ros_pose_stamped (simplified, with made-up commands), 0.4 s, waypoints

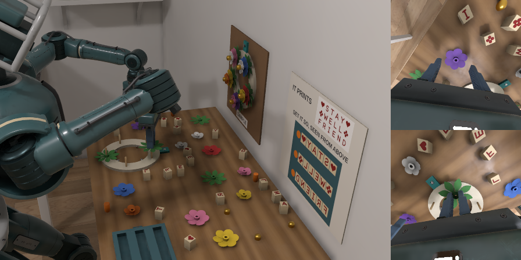R 420 57 65, 0 0 -100, -54 -84 1, 13. L 459 287 49, 0 0 -100, 36 -93 0, 67. Base. Camera 28 -1060 753, 39 79 -48, 90 -43 1
right_pose: {position: {x: 0.4197, y: 0.0573, z: 0.0649}, orientation: {x: 0.960, y: -0.279, z: 0.000, w: 0.003}}
right_gripper: {position: 0.0134}
left_pose: {position: {x: 0.4591, y: 0.2868, z: 0.0489}, orientation: {x: 0.984, y: 0.181, z: -0.002, w: 0.000}}
left_gripper: {position: 0.0669}
base: {forward: 0.0000, left: 0.0000, turn_left: 0.000}

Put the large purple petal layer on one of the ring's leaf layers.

right_pose: {position: {x: 0.4199, y: 0.0574, z: 0.0568}, orientation: {x: 0.960, y: -0.279, z: -0.001, w: 0.002}}
right_gripper: {position: 0.0098}
left_pose: {position: {x: 0.4592, y: 0.2867, z: 0.0409}, orientation: {x: 0.985, y: 0.174, z: -0.002, w: -0.002}}
base: {forward: -0.0001, left: 0.0001, turn_left: 0.000}
